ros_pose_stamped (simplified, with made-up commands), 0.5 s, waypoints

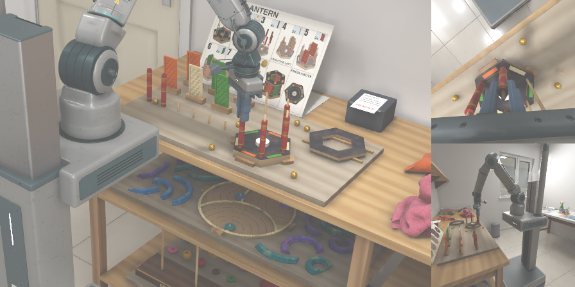R 410 -215 144, 0 0 -100, 50 87 0, 15. Base. Camera -1044 -1118 1027, 72 49 -50, 58 -81 5
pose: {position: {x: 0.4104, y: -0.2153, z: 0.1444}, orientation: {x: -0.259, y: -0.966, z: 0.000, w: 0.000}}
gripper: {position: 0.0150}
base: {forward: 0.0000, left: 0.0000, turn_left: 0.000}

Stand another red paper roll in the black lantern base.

pose: {position: {x: 0.4105, y: -0.2150, z: 0.1420}, orientation: {x: -0.259, y: -0.966, z: 0.000, w: -0.001}}
gripper: {position: 0.0360}
base: {forward: 0.0002, left: 0.0000, turn_left: 0.000}
